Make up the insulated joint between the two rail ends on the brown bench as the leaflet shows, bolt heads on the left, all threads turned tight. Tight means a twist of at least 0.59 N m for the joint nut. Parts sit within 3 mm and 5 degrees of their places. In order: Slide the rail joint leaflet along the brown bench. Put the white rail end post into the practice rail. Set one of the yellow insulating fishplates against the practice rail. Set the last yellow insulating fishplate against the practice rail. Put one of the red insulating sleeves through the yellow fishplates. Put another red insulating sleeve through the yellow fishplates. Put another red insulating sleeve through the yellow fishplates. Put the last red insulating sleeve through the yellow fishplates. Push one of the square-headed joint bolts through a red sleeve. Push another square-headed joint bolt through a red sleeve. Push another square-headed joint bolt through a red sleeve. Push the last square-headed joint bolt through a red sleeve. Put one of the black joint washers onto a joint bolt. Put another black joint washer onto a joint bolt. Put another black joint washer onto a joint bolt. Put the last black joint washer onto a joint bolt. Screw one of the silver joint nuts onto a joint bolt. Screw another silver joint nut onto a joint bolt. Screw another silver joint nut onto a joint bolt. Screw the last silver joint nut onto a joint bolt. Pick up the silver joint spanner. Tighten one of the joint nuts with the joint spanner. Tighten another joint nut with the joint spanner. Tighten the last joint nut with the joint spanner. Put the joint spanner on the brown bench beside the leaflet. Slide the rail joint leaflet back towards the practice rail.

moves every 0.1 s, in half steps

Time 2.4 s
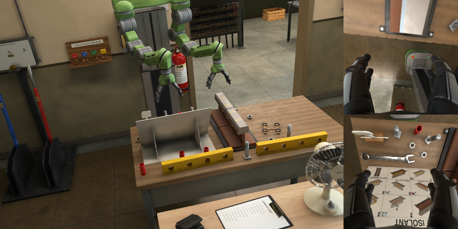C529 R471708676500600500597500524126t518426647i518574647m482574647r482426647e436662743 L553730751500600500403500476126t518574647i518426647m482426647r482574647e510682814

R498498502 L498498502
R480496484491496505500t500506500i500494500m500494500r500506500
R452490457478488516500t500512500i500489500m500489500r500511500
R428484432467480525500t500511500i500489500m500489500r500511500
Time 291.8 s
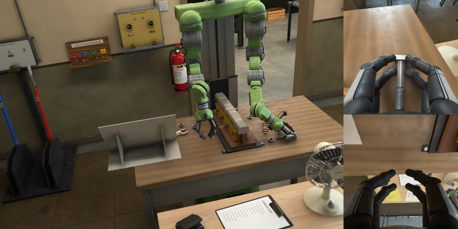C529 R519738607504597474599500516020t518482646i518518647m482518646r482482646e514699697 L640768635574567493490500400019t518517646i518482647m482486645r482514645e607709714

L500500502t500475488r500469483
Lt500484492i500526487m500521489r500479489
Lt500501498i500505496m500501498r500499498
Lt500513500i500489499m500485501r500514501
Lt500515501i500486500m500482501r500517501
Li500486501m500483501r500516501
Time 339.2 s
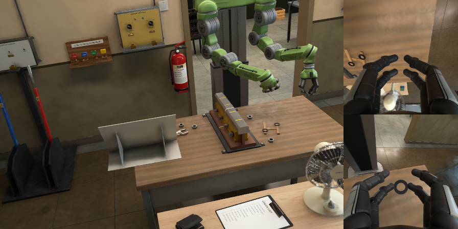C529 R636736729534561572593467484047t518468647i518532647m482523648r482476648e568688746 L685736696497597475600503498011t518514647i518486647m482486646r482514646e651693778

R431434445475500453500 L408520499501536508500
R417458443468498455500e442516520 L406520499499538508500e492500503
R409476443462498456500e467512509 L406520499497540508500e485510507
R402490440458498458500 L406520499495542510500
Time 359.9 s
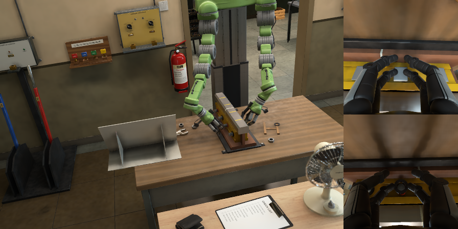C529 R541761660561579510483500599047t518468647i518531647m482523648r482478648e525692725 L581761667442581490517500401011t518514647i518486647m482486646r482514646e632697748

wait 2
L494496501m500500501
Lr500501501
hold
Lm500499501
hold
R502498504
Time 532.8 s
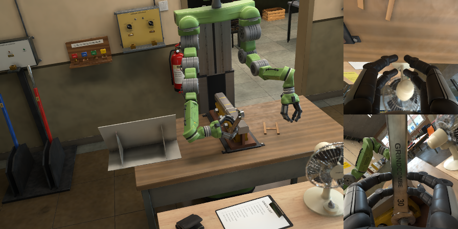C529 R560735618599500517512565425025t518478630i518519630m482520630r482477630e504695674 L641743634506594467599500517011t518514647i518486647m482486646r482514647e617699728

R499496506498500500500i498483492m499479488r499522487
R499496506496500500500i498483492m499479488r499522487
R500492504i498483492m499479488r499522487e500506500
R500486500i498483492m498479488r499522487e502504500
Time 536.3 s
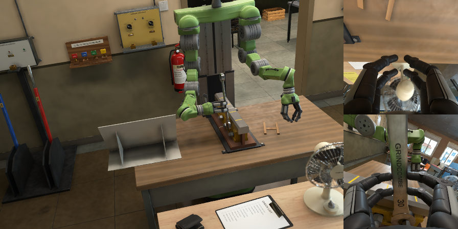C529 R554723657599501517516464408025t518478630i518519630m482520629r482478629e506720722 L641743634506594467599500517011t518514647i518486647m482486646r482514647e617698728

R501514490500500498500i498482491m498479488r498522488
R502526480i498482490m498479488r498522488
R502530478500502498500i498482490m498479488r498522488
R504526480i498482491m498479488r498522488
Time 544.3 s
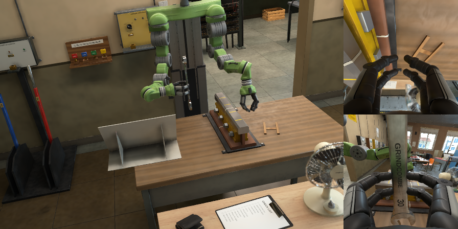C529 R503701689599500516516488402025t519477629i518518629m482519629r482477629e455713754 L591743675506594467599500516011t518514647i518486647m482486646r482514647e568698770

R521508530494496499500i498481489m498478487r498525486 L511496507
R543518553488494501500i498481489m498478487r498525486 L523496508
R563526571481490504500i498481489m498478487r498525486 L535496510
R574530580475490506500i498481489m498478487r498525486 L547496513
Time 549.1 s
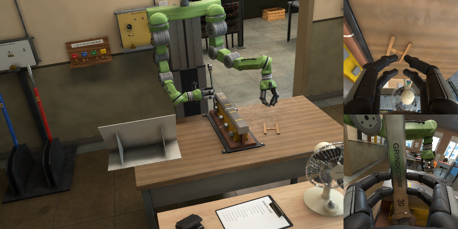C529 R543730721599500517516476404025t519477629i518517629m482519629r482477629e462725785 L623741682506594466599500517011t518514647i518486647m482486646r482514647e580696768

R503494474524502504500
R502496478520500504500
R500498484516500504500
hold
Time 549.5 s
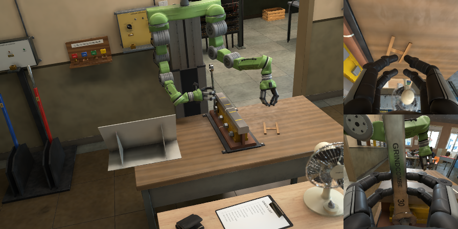C529 R544729717599500517517489402025t519476630i518517629m482519629r482477629e463724781 L623741682506594466599500517011t518514647i518486647m482486646r482514647e580696768

Rt499515493i499482489m499477487r499525485
hold
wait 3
R498500502498500500500
R497500506494500499500
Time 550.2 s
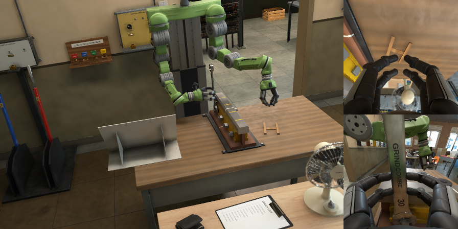C529 R544729717599500516516490402025t518476630i518517629m482519629r482477629e463724781 L623741682506594466599500517011t518514647i518486647m482486646r482514647e580696768

R497498506
R497494508498500500500
R497484512
R497472514t500514494i499482490m499478487r499524486
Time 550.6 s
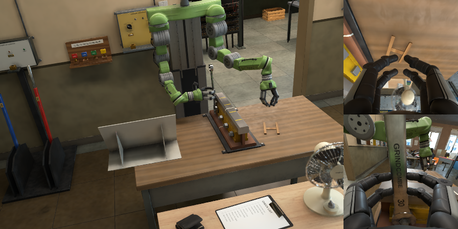C529 R544728718599500516516486402025t518477629i518518629m482519629r482478629e463724783 L623741682506594466599500517011t518514647i518486647m482486646r482514647e580696768

R496460518
R494456521
R494458521
R494468516
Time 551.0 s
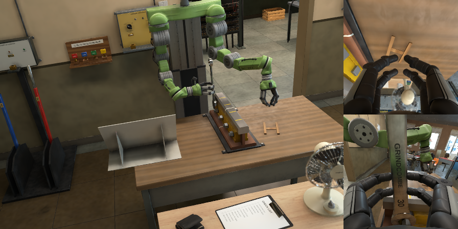C529 R543720722599500516516486402025t518477629i518518629m482519629r482477629e462723786 L623741682506594466599500517011t518514647i518486647m482486646r482514647e580696769

R486480501492500497500
R477494490482500496500t501513494i499482490m499478488r499524487
R483512484464500494500
R495526485449498491500
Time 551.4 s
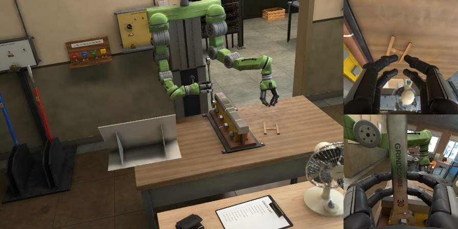C529 R540719720599500516515474405025t519478629i518518629m482519629r482477629e462723786 L623741682506594466599500517011t518514647i518486647m482486646r482514647e580696769

R503536488441498490500
R507538489442500492500
R515538493458502494500
R520536498478500498500
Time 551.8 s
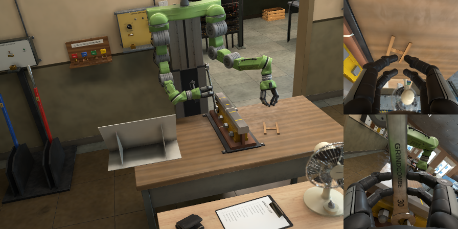C529 R542727717599500517513440421025t519478629i518518629m482519629r482477629e463725782 L623741682506594466599500517011t518514647i518486647m482486646r482514647e580696769

R514522501492500499500
R504506500
hold
hold
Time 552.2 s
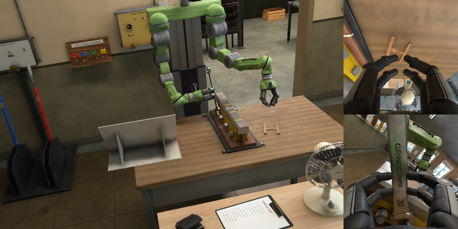C529 R544730717599500517513437424025t519478629i518518629m482519629r482477629e463726782 L623741682506594466599500517011t518514647i518486647m482486646r482514647e580696769

hold
hold
R501508486
R505518470498500500500
R506522464
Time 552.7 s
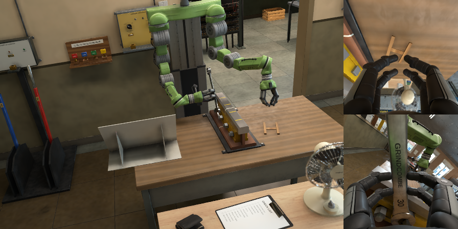C529 R544732714599499517513437424025t519478629i518518629m482519629r482477629e464726778 L623741682506594466599500517011t518514647i518486647m482486646r482514647e580696769

R503518468
R503516474500500502500
R502510480
R502500482508500503500
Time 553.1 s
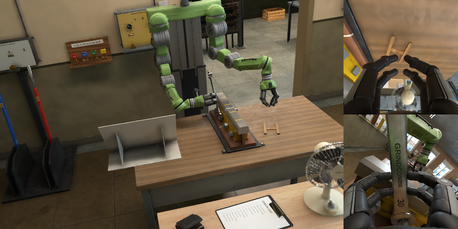C529 R545736708599500517513436424025t519477629i518518629m482519629r482477629e465726772 L623741682506594466599500517011t518514647i518486647m482486646r482514647e580696769

R502488482518500504500
R502480480526500505500
R503478474530500505500
R503478470532500505500
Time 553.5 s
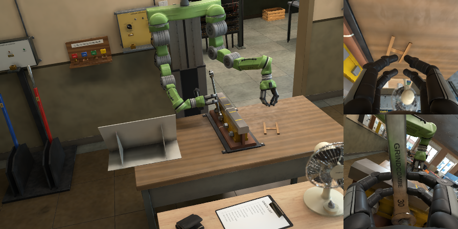C529 R546734704598500518515449415025t519477630i518518629m482519629r482477629e466724768 L623741682506594466599500517011t518514647i518486647m482486646r482514647e580696769

R503478468534502505500
R503482468534502505500
R503484468532500505500
R503486470530500505500
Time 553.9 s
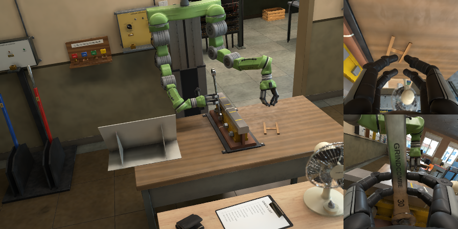C529 R547731698598499517516469406025t519477630i518518629m482519629r482477629e468722762 L623741682506594466599500517011t518514647i518486647m482486646r482514647e580696769

R503488472528500505500
R502492476522500504500
R502494480518500504500
hold
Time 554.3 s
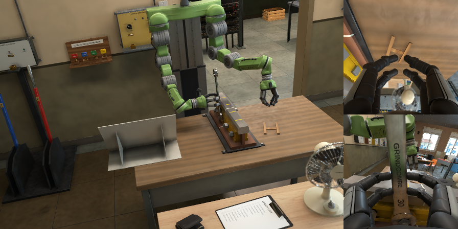C529 R548729694598499517517484403025t519477630i518518629m482519629r482477629e469720757 L623741682506594466599500517011t518514647i518486647m482486646r482514647e580696769

R499496494
hold
R498498496
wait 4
R498498502498500500500
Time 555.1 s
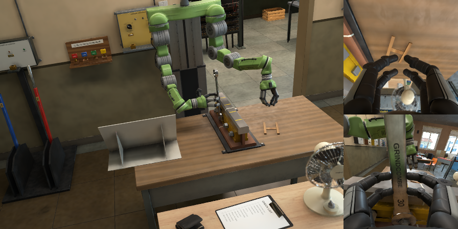C529 R548729693598499517517485403025t519477630i518518629m482519629r482477629e469720757 L623741682506594466599500517011t518514647i518486647m482486646r482514647e580696769

R497500506494500499500
R497496508
R497492508498500500500
R497482512
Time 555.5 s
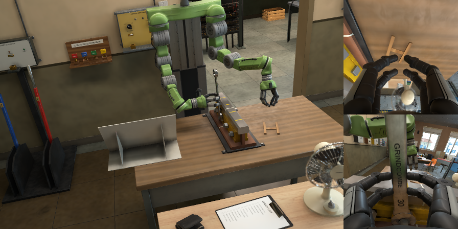C529 R548729694599500517517483403025t519477630i518518629m482519629r482477629e468721758 L623741682506594466599500517011t518514647i518486647m482486646r482514647e580696769

R496470516
R496460522
R494456523
R494460521
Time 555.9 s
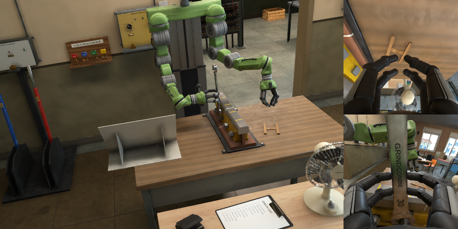C529 R547722697599500517517482403025t519477630i518518629m482519629r482477629e468721762 L623741682506594466599500517011t518514647i518486647m482486646r482514647e580696769

R494468516500500500500
R486482503492500499500
R477494490482500496500
R482514482464500494500
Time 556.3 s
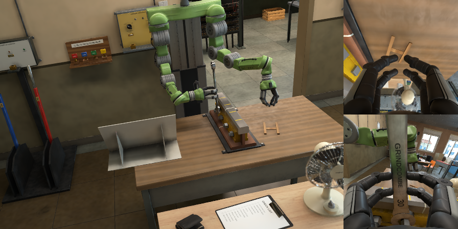C529 R545719698599500517516477404025t519477630i518518629m482519629r482477629e467721763 L623741682506594466599500517011t518514647i518486647m482486646r482514647e580696769

R496528481449500491500
R504536484443500490500
R507538487445500490500
R515538491460500494500
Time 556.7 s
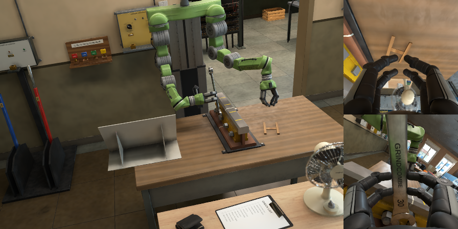C529 R545726694599499517513442419025t519477630i518518629m482519629r482477629e468722759 L623741682506594466599500517011t518514647i518486647m482486646r482514647e580696769

R521536496478500498500
R514522501
hold
hold
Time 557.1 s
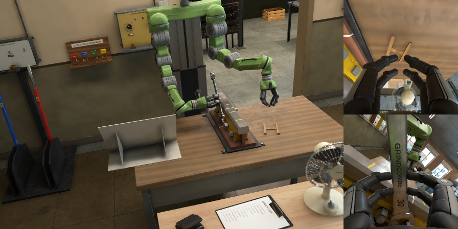C529 R548731693599499517513435425025t519477630i518518629m482519629r482477629e469722757 L623741682506594466599500517011t518514647i518486647m482486646r482514647e580696769

R498496502t499513493i500481490
hold
hold
R501508486
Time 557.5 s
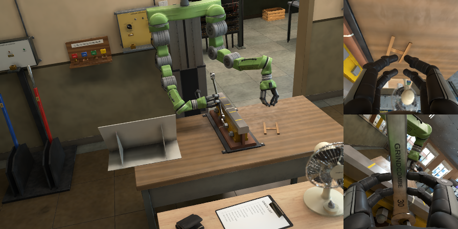C529 R548731693599500517513435425025t518477630i518518629m482519629r482477629e469722757 L623741682506594466599500517011t518514647i518486647m482486646r482514647e580696769

R503518470498500500500
R504520464
R503516468
R503512474
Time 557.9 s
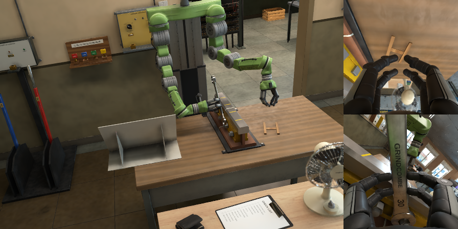C529 R549735687598499517513434426025t518477629i518518629m482519629r482477629e470719750 L623741682506594466599500517011t518514647i518486647m482486646r482514647e580696769

R502508480
R502498484508500503500
R502488484518500504500
R502478480526500505500
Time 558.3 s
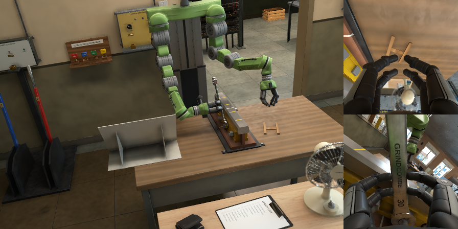C529 R550736683598500518513437423025t518477629i518518629m482519629r482477629e471717745 L623741682506594466599500517011t518514647i518486647m482486646r482514647e580696769

R503476474530500505500
R503476470532500505500
R503478468533502507500
R503480468533502507500
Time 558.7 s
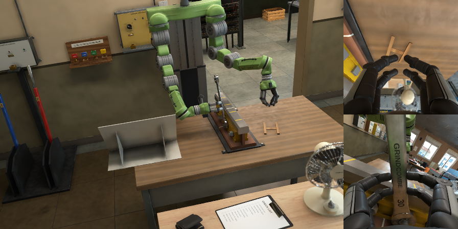C529 R551732677598499517516457411025t518477630i518518629m482519629r482477629e472713739 L623741682506594466599500517011t518514647i518486647m482486646r482514647e580696769

R503482468532500505500
R503484470528500505500
R503488472526500505500
R502490478522502504500
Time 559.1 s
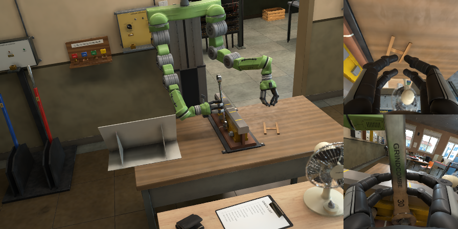C529 R552730671598499517517476404025t518477630i518517629m482519629r482477629e474708733 L623741682506594466599500517011t518514647i518486647m482486646r482514647e580696769

R500492482516502504500
R499494488510500501500i500483491
hold
hold
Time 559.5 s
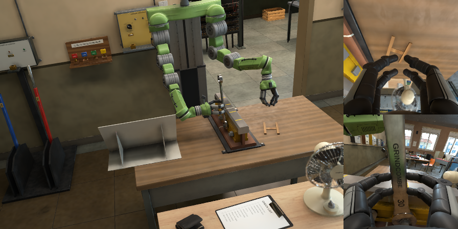C529 R552729669598499517517484403025t518476630i518517629m482519629r482477629e474706730 L623741682506594466599500517011t518514647i518486647m482486646r482514647e580696769

hold
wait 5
R498498502496500500500
R497498506492500499500
R497494508
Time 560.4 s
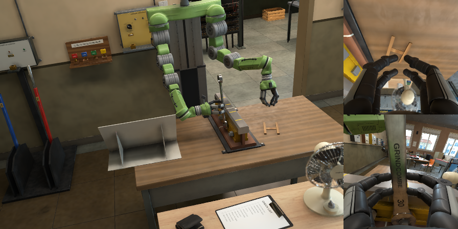C529 R552729670599499517517481403025t518477629i518518629m482519629r482477629e474707731 L623741682506594466599500517011t518514647i518486647m482486646r482514647e580696769

R497490508
R497480512
R496468518
R494460523
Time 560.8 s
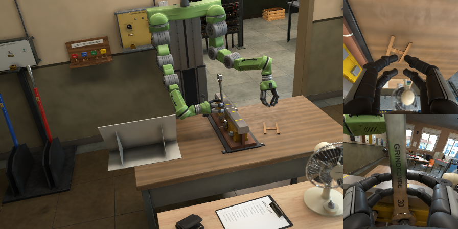C529 R552727671599499517517481403025t518477629i518518629m482519629r482477629e473709735 L623742682506594466599500517011t518514647i518486647m482486646r482514647e580696769

R493456525
R494460523
R492468517
R469478507494500501500
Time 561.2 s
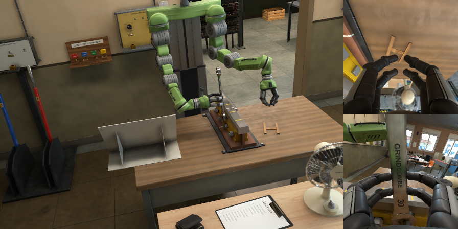C529 R551719675599499517516480403025t518477629i518518630m482519629r482477629e472711740 L623741682506594466599500517011t518514647i518486647m482486646r482514647e580696769

R442486500483500506500
R418506500465498513500
R411526503448494517500
R413534505438492520500
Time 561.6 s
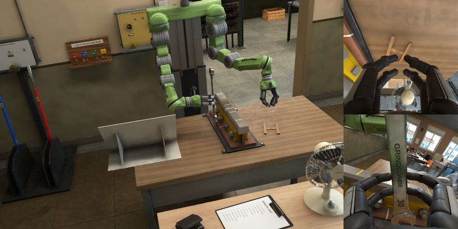C529 R537721675598511517520461410025t518477629i518518630m482519629r482477629e467712742 L623741682506594466599500517011t518514647i518486647m482486646r482514647e580696769

R421532504436488522500
R429530503437484524500
R436528502439482524500
R440526502439480524500
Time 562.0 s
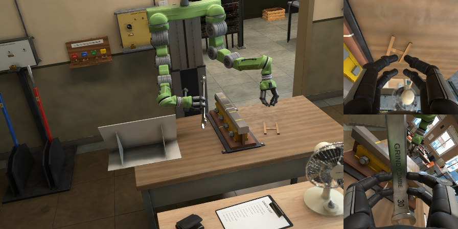C529 R522728675593533516535431437025t518477629i518518630m482519629r482477629e462713743 L623741682506594466599500517011t518514647i518486647m482486646r482514647e580696769

R441524504439476524500i499482490m499479488
R443522504441472524500i499482491r499523488
R443522504443468524500
R445522503445466525500
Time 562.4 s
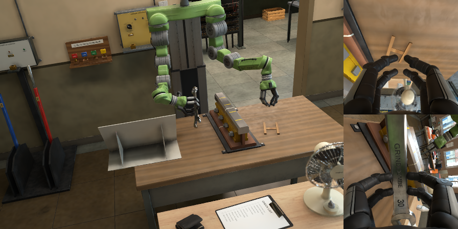C529 R510734675583553514555420478025t518477629i518518630m482519629r482477629e460713743 L623741682506594466599500517011t518514647i518486647m482486646r482514647e580696769

R447522503447464525500
R447522503451462525500
R447522503453458525500
R447520503455456526500
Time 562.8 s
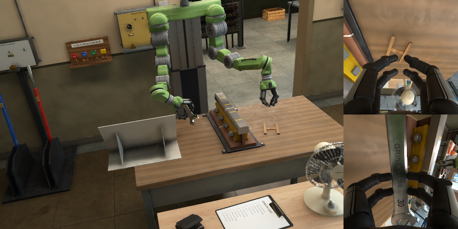C529 R499740676569571512568430522025t518477629i518518630m482519629r482477629e459713743 L623741682506594466599500517011t518514647i518486647m482486646r482514647e580696769

R447520503457454528500i499483490m499479489r499523488
R447522505459454528500e502500502
R449522505461452526500
R447522505465450527500
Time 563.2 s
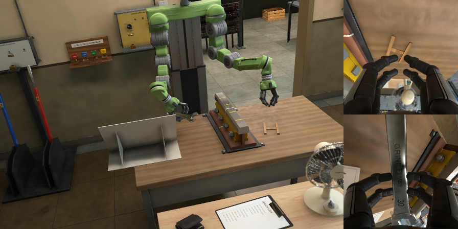C529 R489744676553584509566452558025t518477629i518518630m482519630r482477629e459714745 L623741682506594466599500517011t518514647i518486647m482486646r482514647e580696769

R445522503469448529500
R445524503473446529500
R443526502475444530500
R441532504477442530500t501512493i499483490m499479488r499522488
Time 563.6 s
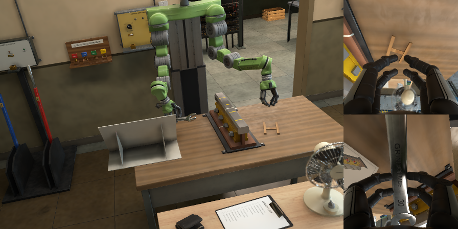C529 R476751676531595505541482589025t518477629i518518630m482520630r482477629e460716746 L623741682506594466599500517011t518514647i518486647m482486646r482514647e580696769

R439536504479442530500
R437546504483442530500
R437556504487444531500t499513494i499481489m499477487r499524487
R445572505491454527500t499514494i499479488m499476486r499526486
